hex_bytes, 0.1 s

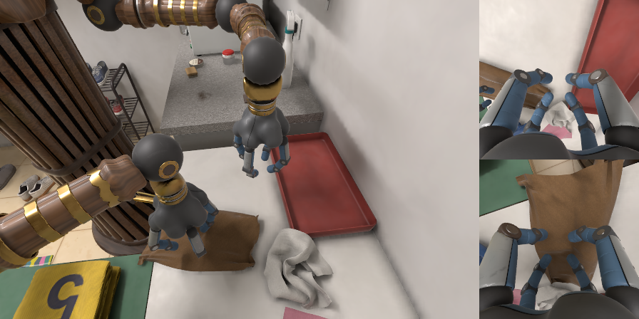R -157 550 243, -2 100 -5, 82 4 57, 62, tips 0 -44 177, 38 0 176, 0 38 176, -37 0 176. L 33 462 408, 0 100 -1, 50 1 87, 43, tips 0 31 179, 32 0 179, 0 -31 179, -32 0 179. Base. Camera 1419, -4 74 68, 100 5 0

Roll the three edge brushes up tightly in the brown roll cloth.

7FE7FD8057F07FF80E9D0800800800800800800800800800800800800800800800800800800C76800800800800800800800800800800800800800800800
